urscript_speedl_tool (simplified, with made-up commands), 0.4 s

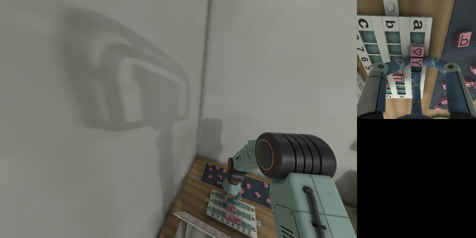R 285 709 419, 0 100 0, 81 0 58, 34, tips 0 -26 146, 23 14 146, -20 12 145. Base. Camera 742, 0 44 90, 100 0 0

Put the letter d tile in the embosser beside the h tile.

speedl(in_tool([0.000, 0.000, -0.009, 0.00, 0.00, 0.00]), a=5)
rq_move(189)
set_thumb([0.000, 0.000, 0.000])
set_index([0.000, 0.000, 0.000])
set_middle([0.000, 0.000, 0.000])
set_base([0.000, 0.000, 0.000])
